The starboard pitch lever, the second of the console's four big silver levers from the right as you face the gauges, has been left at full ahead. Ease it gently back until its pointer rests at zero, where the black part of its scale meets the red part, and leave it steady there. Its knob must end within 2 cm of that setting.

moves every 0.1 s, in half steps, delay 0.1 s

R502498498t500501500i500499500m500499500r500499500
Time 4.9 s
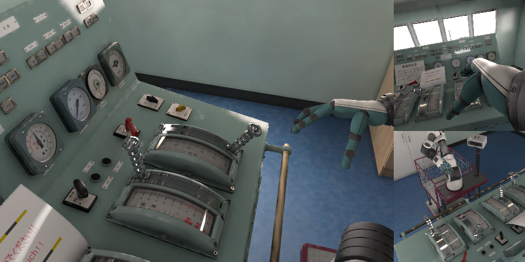C537 R567617394441566454425475561096t515488623i521606624m504606625r487607622e673602325

R496498501502500500500t500510501i500490501m500489500r500489500
R484498504504498499500t500512503i500493502m500494500r500492500
R465500513510496499500t500507501i500494501m500496500r500497500
R445502524516496498500t500505501m500499500r500498500
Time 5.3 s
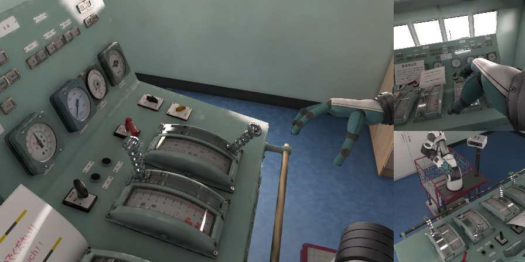C537 R565617395441567455424474560086t515497625i521598626m504599625r488598622e673601326

R424506533522494497500t500517501i500490501m500495500r500497500
R411508539522494497500t500499499i500499499m500496500
R403510544522494497500t500507500i500497500m500497500
R401510544522496499500t500493499i500504499
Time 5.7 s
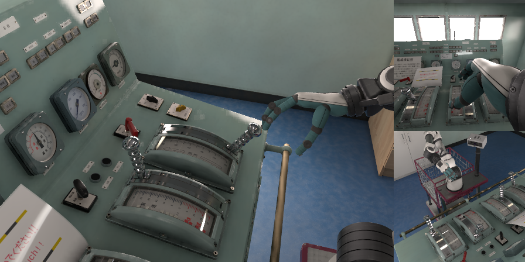C537 R546619404446576464421467551074t515505625i521593626m504595625r488596622e668588348

R403512542522496499500t500494499m500501500
R403514542520494499500m500501500
R403518542522494497500
R403520544522496497500
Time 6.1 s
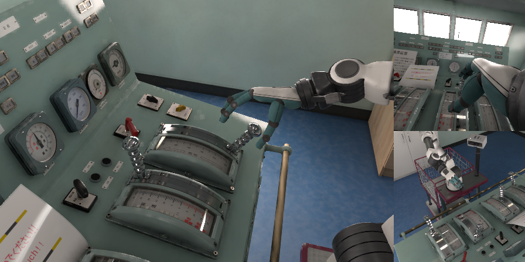C537 R528622413448580471418462543081t515499625i521595626m504595625r488596622e660580365

R403522542522496499500
R401524542522494499500
R407528539522494497500
R407532539522496497500
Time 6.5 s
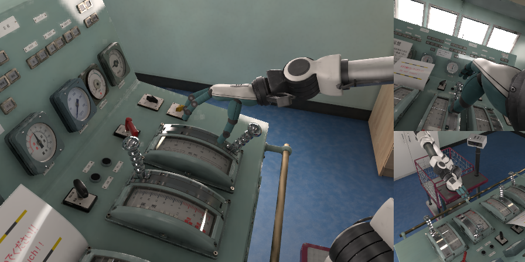C537 R505629423451586483415458532082t515499624i521595626m504595625r488596622e640573392

R407536539522496499500
R409540539522494499500
R410546537522494497500
R412552535522494497500
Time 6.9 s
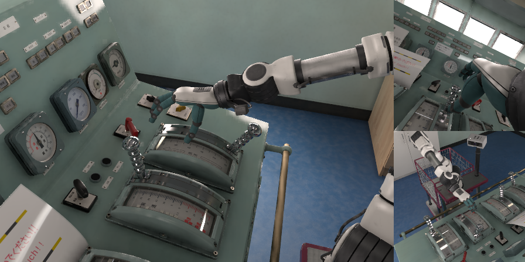C537 R486638432453588494413456522082t515499624i521595626m504595625r488596622e622574410

R417558530522496497500
R425562527520496499500
R438560521518496499500
R450556517514496498500
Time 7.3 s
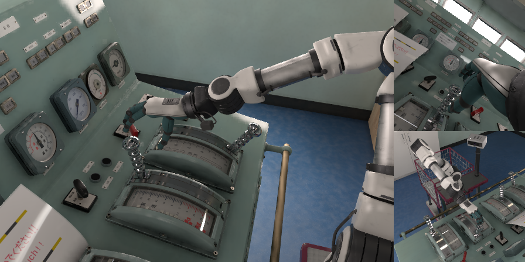C537 R470651438455589505412455512082t515499624i521595626m504595625r488596622e606580425

R463546509510498499500
R473540506508500499500t500501500i500499500m500499500r500499500
R484530502t500512500i500489500m500488500r500488500
R492518499i500489500
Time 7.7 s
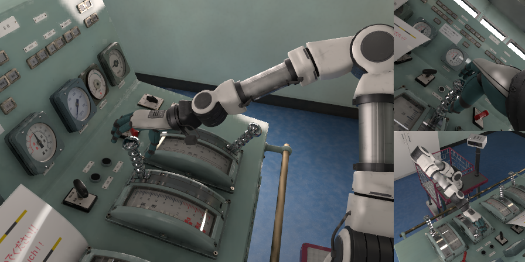C537 R464660440456589509411455509075t515502625i521592626m504592625r488592622e597584432

R496506499t500511500i500489500m500488500r500489500e496514517
Rt500505500i500489500m500488500r500488500e502510512
Rt500498500i500488500m500488500r500488500
Ri500488500m500488500r500488500
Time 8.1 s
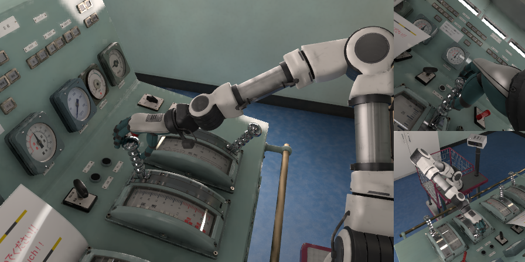C537 R463661440456589510411455509053t515508625i521576626m504575625r488576622e597586434

Ri500487500m500488500r500488500
R504496497t501510500i500498499m500501499r500497500
R508496497t501513500
R513494494500498502500t501513499i500499498
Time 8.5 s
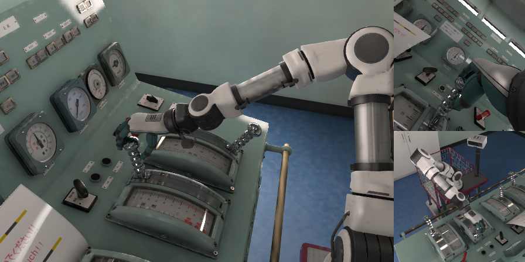C537 R463661440456589509411455509049t515509625i521573626m504573625r488568622e597586434

R519490491t501514499i499492499m500494499r500498500
R527488490501498504500i499488498m500491498
R537486487501496504500t501511499i499486498m500490498
R544486486501496506500t501512499i500486497
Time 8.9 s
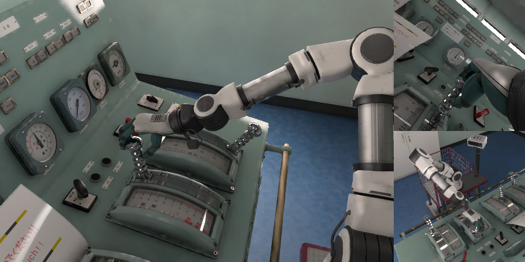C537 R467660439455589509412454508045t515513624i521574626m503573626r488566622e602587434

R548488485501496506500t501513498i500486497m501491497
R552490485501496506500t501514498
R552490485501494504500t501514498i499485497m501491497
R552492483501494504500t501514498m501490497
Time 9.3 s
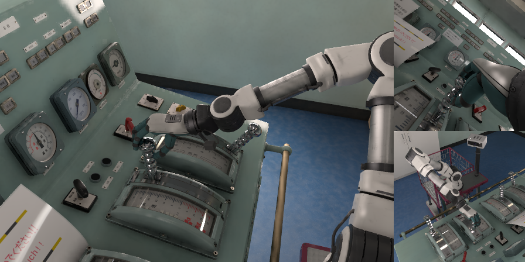C537 R477659437452587508413451505042t515516624i521573626m504572625r488566622e614589434

R552494483501494506500t501515498i499484496
R552496483501496506500t501516498i499484496
R552498483501496504500t501516498i500483496
R552500483501494504500t501517497m500491497
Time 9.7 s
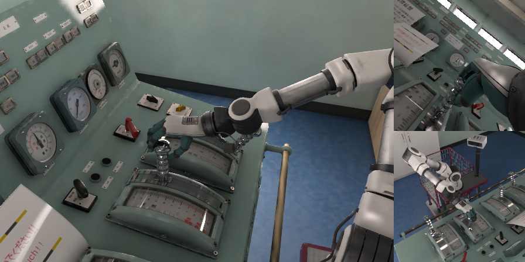C537 R486658435449586507414449502039t515518624i521572625m504570625r488566622e625592434

R550500485501494506500t501518496i500482495
R552500485501494506500t501519496i499482495
R552502483
R550502485501496504500t502525494i499477494m501488497r500496500
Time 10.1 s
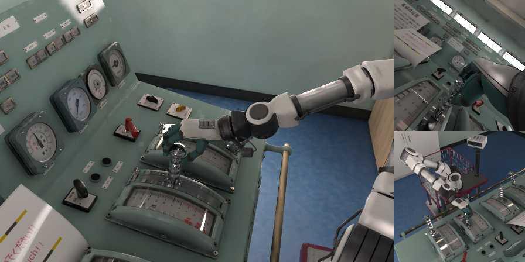C537 R496659432446584506416446499035t515519624i521571625m503568624r488566622e637598433

R548502485501494504500t502525494i499476494r500495500
R543502488501496506500t503527493i499476493r500495500
R537502489501496504500t503530491i499475492m501491497r500496500
R533502489503496504500t503532490i499475492m501491497r500497500
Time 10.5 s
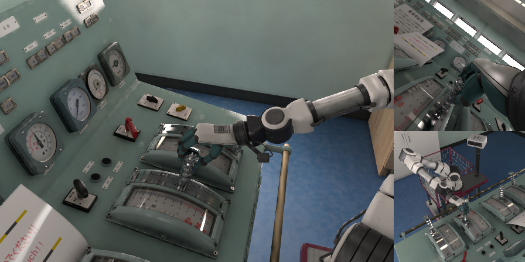C537 R503660430444583505417444497031t515520624i522567625m504563624r488560622e646603431

R527500492t503533490i498475492m500491497r500497500
R521498493501498504500t504533489m500491497
R516496496
hold
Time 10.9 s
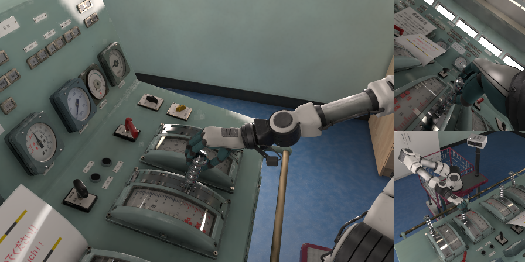C537 R507661429444583504417444495028t514521624i521566625m504561624r488558622e650605430

Rt504531491i499479493m501493498
R506494499t504528492i499480494m501494498
Rt504526493i499481494
Rt503524494i498482495m501495498
Rt501513498i499491498m500497499
Rt499500500i500499500m500499500
Rt500498500i500501500m500502500r500502500
Rt500496500i500503500m500504500r500505500
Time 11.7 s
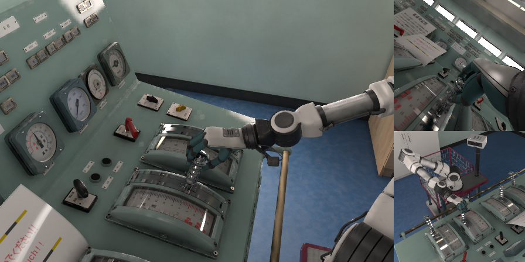C537 R507661429443582504418444495032t514519624i523568626m504563625r488558622e650606430

Rt500492499i499509499m500513499r500516500
Rt500486499i499519498m500522499r500523500
Rt501492500i498518498m500521499
Ri499508499m500511500r500512500
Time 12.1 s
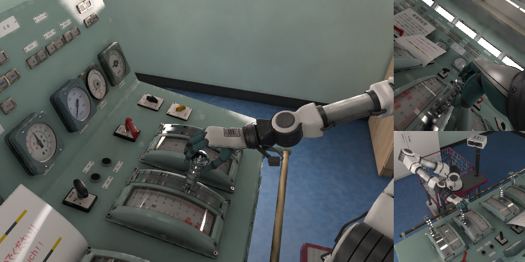C537 R508661429443582504418443495059t514508624i522583625m504581625r487577622e651606430

Ri500499501m500502501r500506500
Ri500497501m500498501
R506492497t500489500i500510500m500510500r500514499
R512484496t500482500i500520499m500520500r500518500
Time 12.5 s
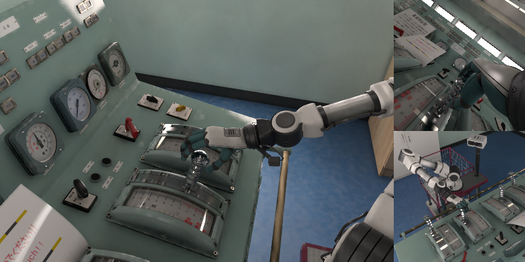C537 R508661429443582504418443495065t515507624i521586625m504586625r487586622e651606430

R522468495t500483499
R534450495r500508500
R548432493r500505499
R555420492
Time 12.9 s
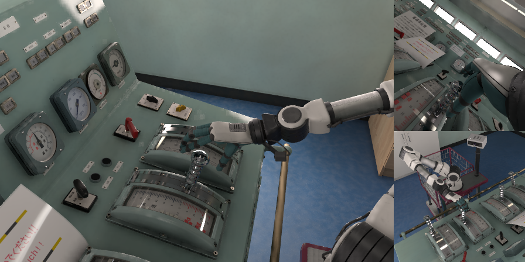C537 R512655429443582504418443495096t515489623i521605624m504606626r487603622e656603424

R555420492
R552426495r500501500
R542438494e527484432
R527458494e516488453
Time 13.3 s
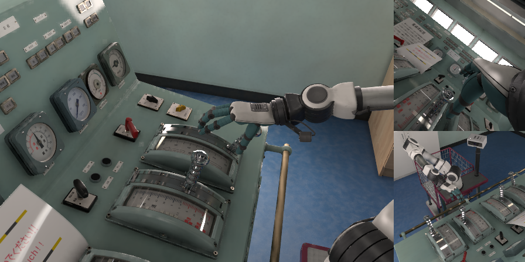C537 R524638428443582505418443495096t515488623i521605625m504606625r487607621e667597401

R516476498
hold
hold
hold
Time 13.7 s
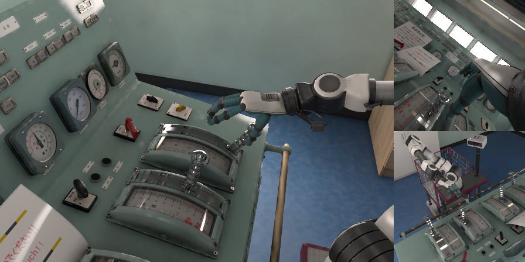C537 R526634428443582504418443495096t515488623i521605625m504606625r487607621e668596398

hold
R501496496
R503494494
hold
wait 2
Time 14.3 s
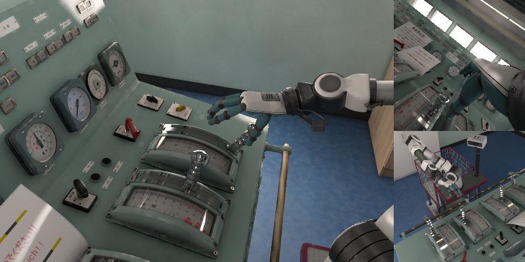C537 R527634427443582504418443495096t515488623i521605625m504606625r487607621e668596397

hold
hold
hold
hold
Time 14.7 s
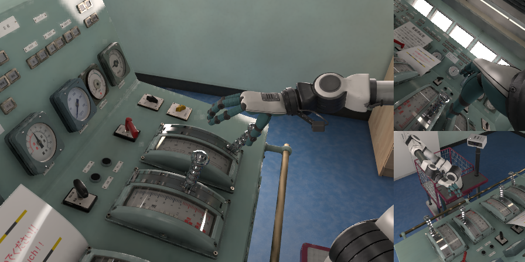C537 R527634427443582504418443495096t515488623i521605625m504606625r487607621e668596397

hold
hold
hold
hold
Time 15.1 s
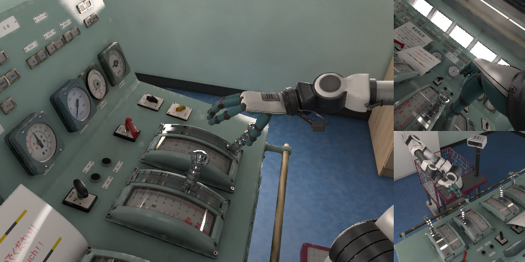C537 R527634427443582504418443495096t515488623i521605625m504606625r487607621e668596397

done
